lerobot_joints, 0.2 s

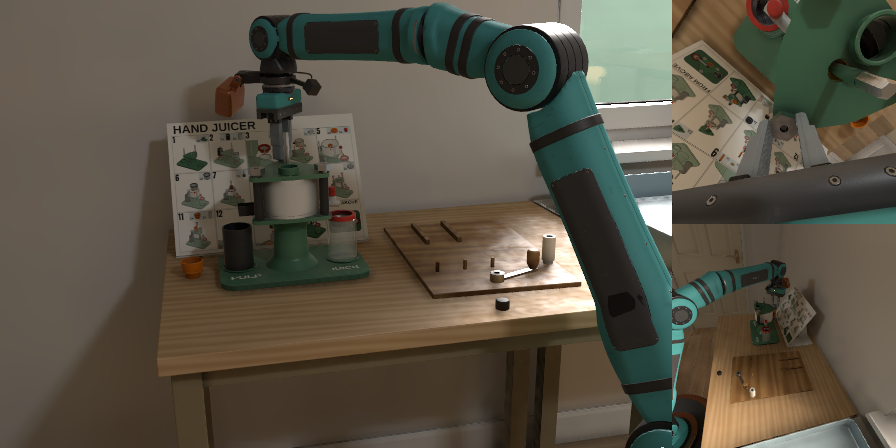R joints -32 22 69 0 89 -20, 752 431 226, 0 0 -100, -79 62 0, 27. Camera -672 712 505, 92 -25 -29, -27 -96 -3
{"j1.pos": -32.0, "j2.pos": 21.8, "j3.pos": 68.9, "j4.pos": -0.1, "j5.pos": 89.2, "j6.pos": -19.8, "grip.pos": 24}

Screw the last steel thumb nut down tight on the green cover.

{"j1.pos": -32.0, "j2.pos": 22.0, "j3.pos": 68.5, "j4.pos": 0.0, "j5.pos": 89.4, "j6.pos": 18.2, "grip.pos": 16}
